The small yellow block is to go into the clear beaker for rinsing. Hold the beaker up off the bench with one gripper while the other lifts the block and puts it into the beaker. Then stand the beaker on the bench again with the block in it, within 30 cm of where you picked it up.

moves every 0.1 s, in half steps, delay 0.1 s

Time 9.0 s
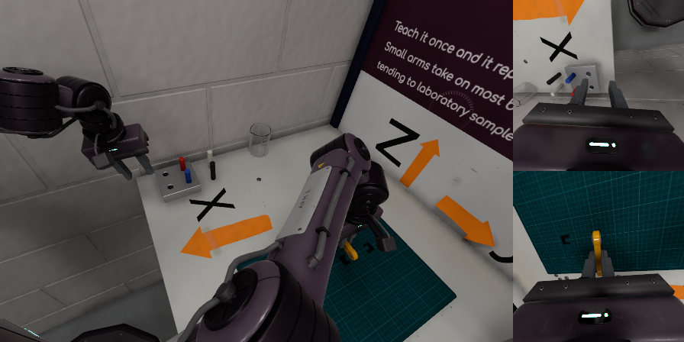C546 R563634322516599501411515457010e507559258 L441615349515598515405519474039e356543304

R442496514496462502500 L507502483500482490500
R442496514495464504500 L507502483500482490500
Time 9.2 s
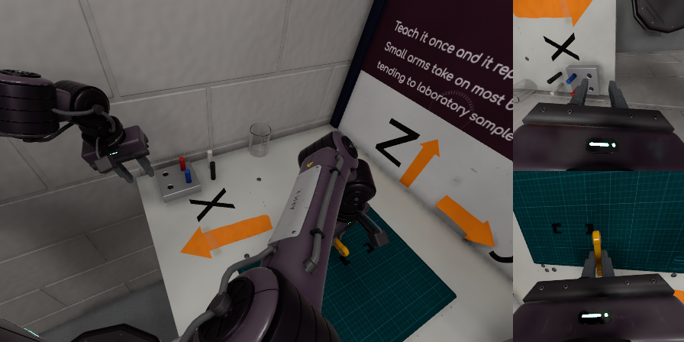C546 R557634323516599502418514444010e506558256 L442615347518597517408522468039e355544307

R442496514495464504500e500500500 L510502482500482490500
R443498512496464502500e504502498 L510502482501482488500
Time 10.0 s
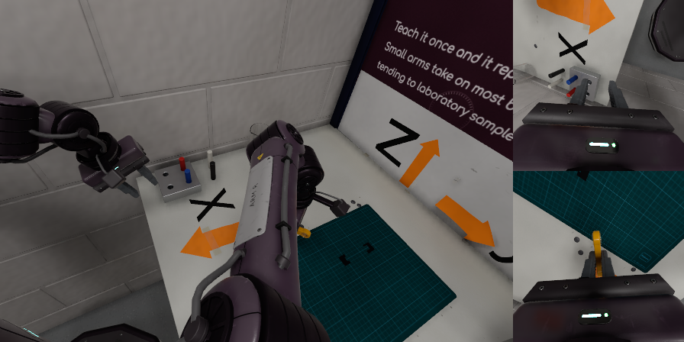C546 R533634329512599503460507408010e504556254 L446617340527594523424535445039e351545310

R442500514496464502500 L507500483500484490500
R442500514496464502500e499504512 L507502483501482488500
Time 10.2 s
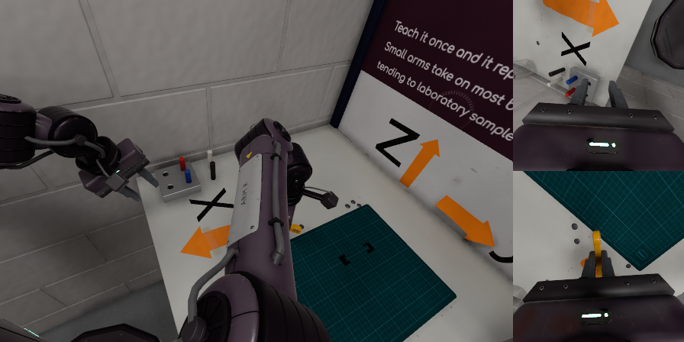C546 R527634331510599503474505403010e503555255 L447617339529593525429538441039e351545311

R442500514497464501500e504508512 L507502483501482488500
R446502511497464501500 L507502483500484490500
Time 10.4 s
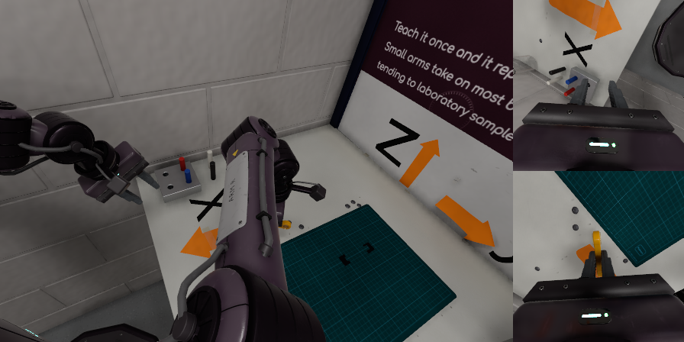C546 R520634333509600503488504401010e503555256 L448617337531591527435541436039e350546311

R443502512498464503500 L507502483501484491500
R442502514498464503500 L507502483501482491500
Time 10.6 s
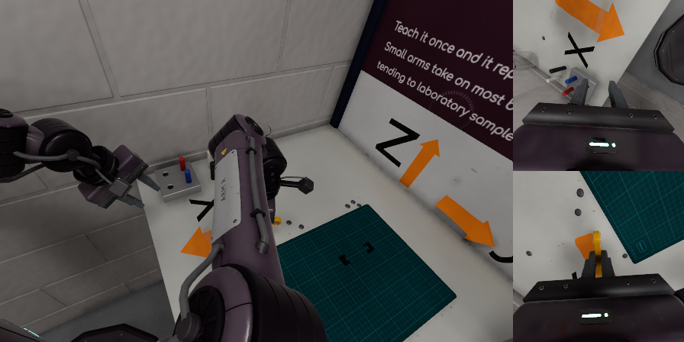C546 R515635334509600503502503400010e503555257 L449617335532590529441543432039e350546312

R443504512497462501500e493498517 L507502483500482490500
R443504512499462502500e499504519 L506502485500484490500
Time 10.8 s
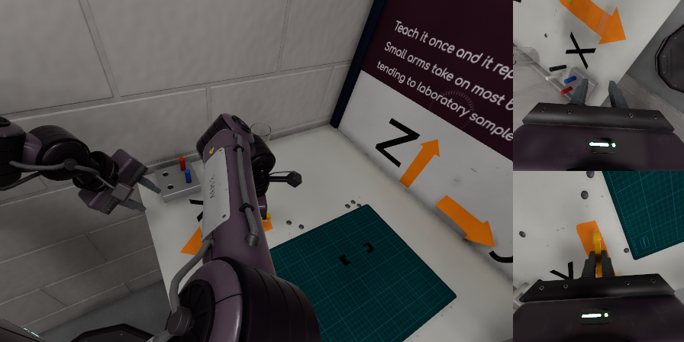C546 R508635336507600503516502401010e501554258 L451618333533589532447545428039e351546311

R442506514499464502500e502510521 L506502485500484490500
R444504515499464502500e505512525 L507500483500482490500
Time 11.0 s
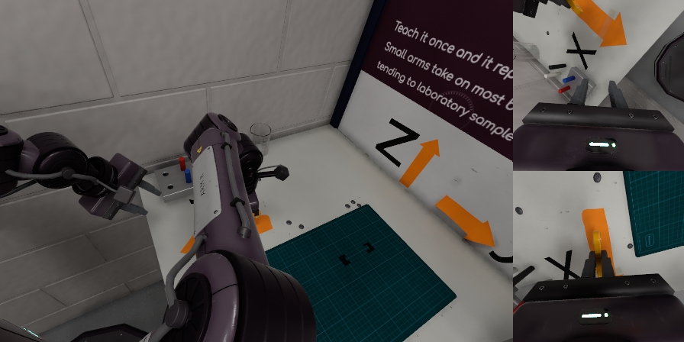C546 R502636337507600503530501405010e501554259 L451618332535588533453547425039e352546311

R443504512499464502500e505514528 L507500483500482490500
R443506512499464502500e504516529 L507502483502484489500
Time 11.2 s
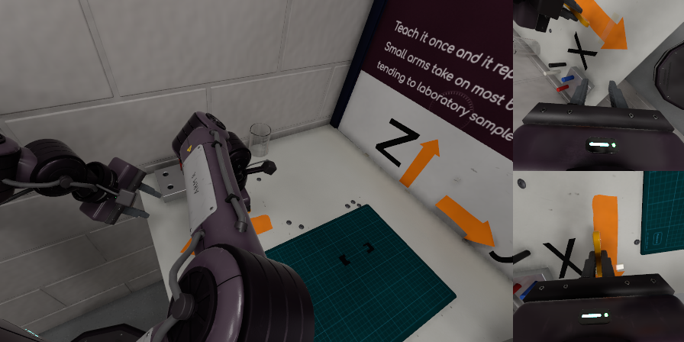C546 R496637339506600503543501410010e501555262 L452618330535586536461548422039e353546311

R443506512498462503500e505518532 L505502482502484489500
R445506513498464503500e507522536 L506500485500484490500
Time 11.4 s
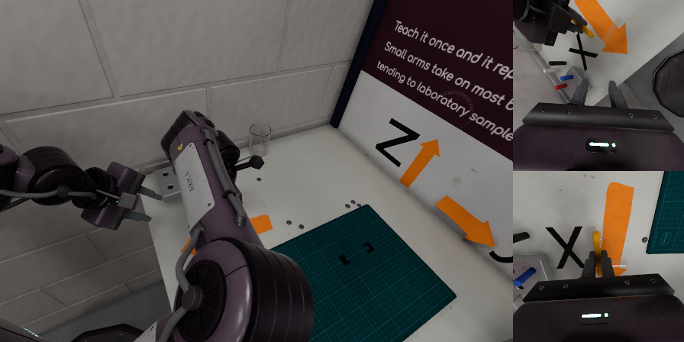C546 R490637340505600504555500417010e502557264 L453619328536585538468550420039e354546310

R448510513499466502500e508526537 L505502486498486492500
R460526509500474500500e507524532 L504502488500488493500
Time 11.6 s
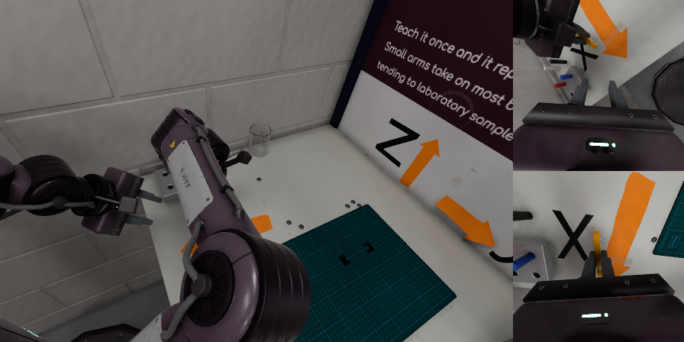C546 R484638342503600503567500426010e503559268 L454619327537583541475551418039e356545310

R475540505500484500500 L502500489502490494500
R487538501 L501498491501492496500
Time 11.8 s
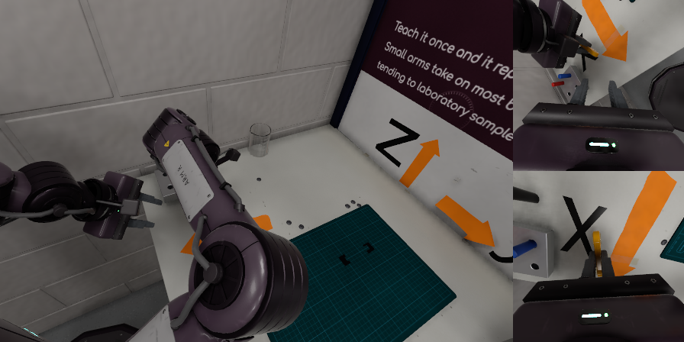C546 R479641343503600503574500433010e504562271 L455619325537582542480552417039e357545309

R494528498 L501500496499494497500
R497514498500500500500 L499500497
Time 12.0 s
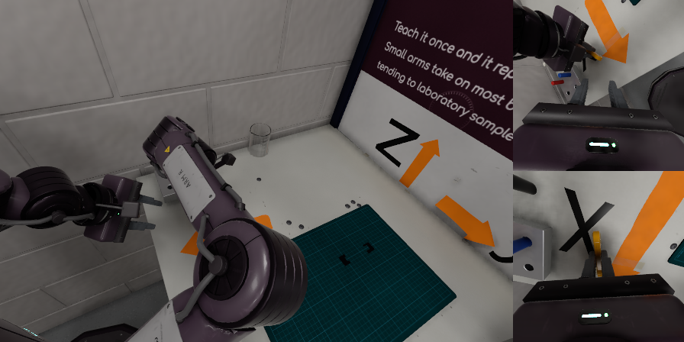C546 R478646343502600503576500435010e504563273 L455619324537582544484552416039e358545309

hold
hold
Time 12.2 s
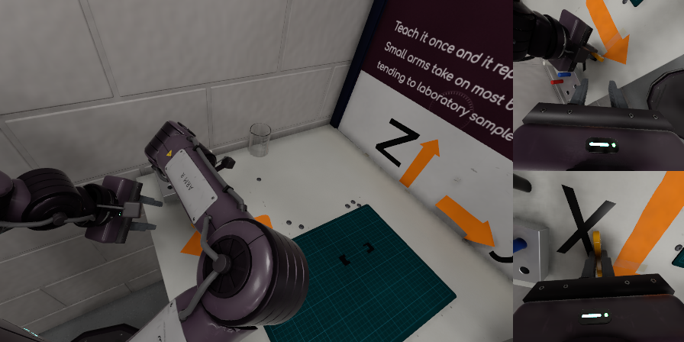C546 R478648343502600503576500435010e505564273 L456620324537582544485552416039e358545308

hold
hold
R498498499500500500524
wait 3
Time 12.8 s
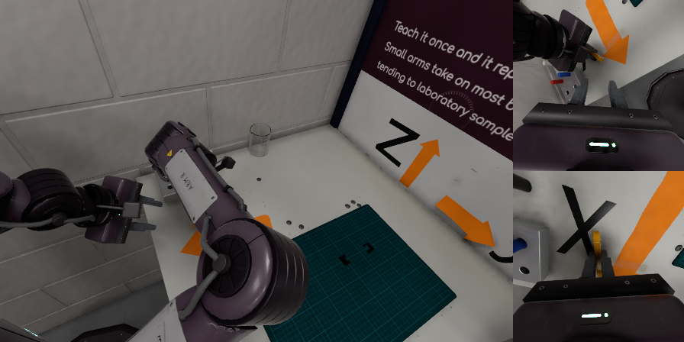C546 R478648343502600503576500435010e505564273 L456620324537582544485552416039e358545309

hold
hold
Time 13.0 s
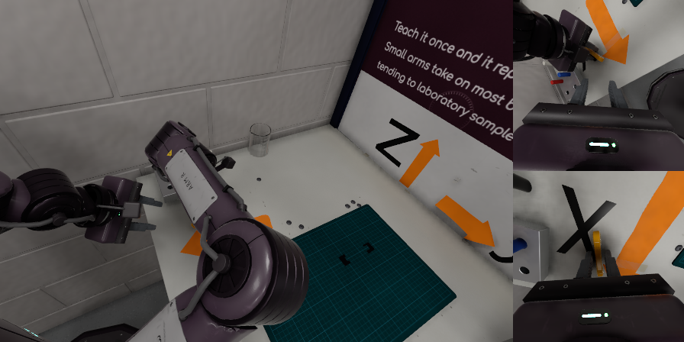C546 R478648343502600503576500435030e505564273 L456620324537582544485552416039e358545309

R498488499502500497500 L498500499499498497500
R500470500506500495500 L500502500499496494500
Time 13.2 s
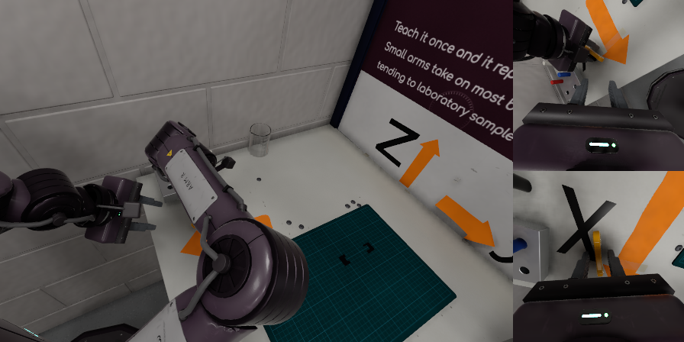C546 R478648343502600503576500435034e505564273 L456620324537582544485552416039e358545309

R501446506513498492540 L504504501498492489500
R508426513518494488540 L508506503496488485500
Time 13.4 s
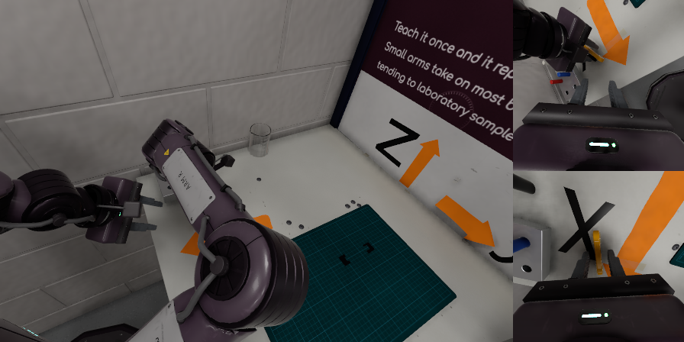C546 R478645343504600505576500435034e504563272 L456620324538581544487552416039e358545309

R517430521522490489540 L508510503495484482500
R525452534526482494540 L509512504495482479500
